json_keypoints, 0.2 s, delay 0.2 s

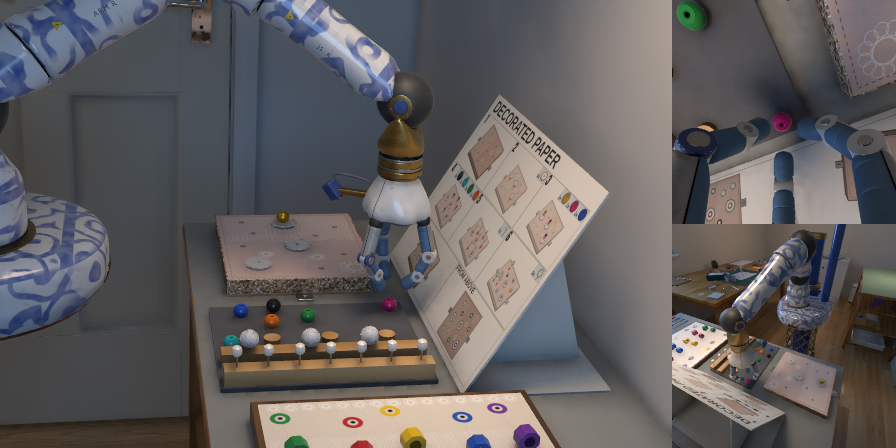R 610 -2 838, -1 0 -100, 82 57 0, 28, tips 0 -22 146, 19 11 147, -19 11 147. Base. Camera 254 -1365 1474, 18 91 -37, 98 -18 5
{"arm": {"points": [610.5, -2.2, 958.1, 590.0, -15.2, 838.1, 629.1, 12.0, 838.0], "thumb": [0.0, -21.7, 146.4], "index": [18.9, 10.7, 146.6], "middle": [-19.2, 10.8, 146.7]}, "base": [0.0, 0.0, 0.000]}

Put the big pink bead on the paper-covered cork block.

{"arm": {"points": [611.4, -4.2, 952.2, 591.7, -17.5, 832.2, 630.6, 9.5, 832.1], "index": [19.1, 11.1, 146.6], "middle": [-18.5, 11.0, 146.6]}, "base": [0.1, 0.0, 0.000]}
